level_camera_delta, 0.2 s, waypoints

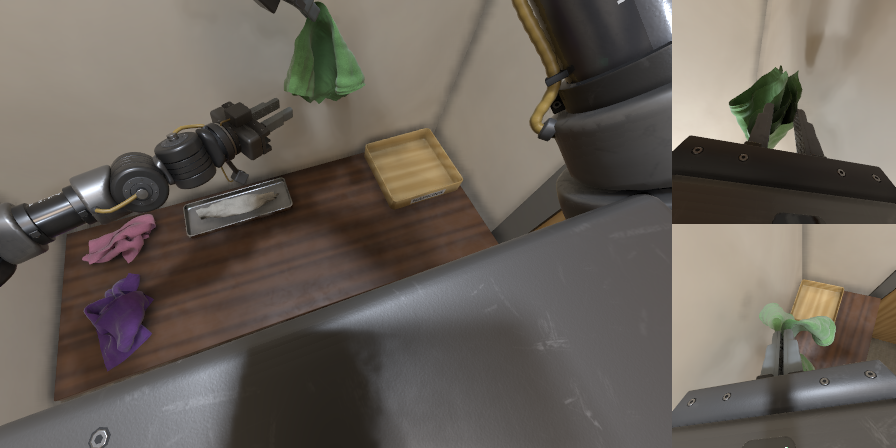R -43 268 534, 43 76 48, 75 0 -67, 2. L -111 417 473, 66 15 74, -75 0 66, 28. Base. Camera 820, 0 89 46, 100 0 0

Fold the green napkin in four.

R501500500500501500501 L500500500499500501500 B500500501
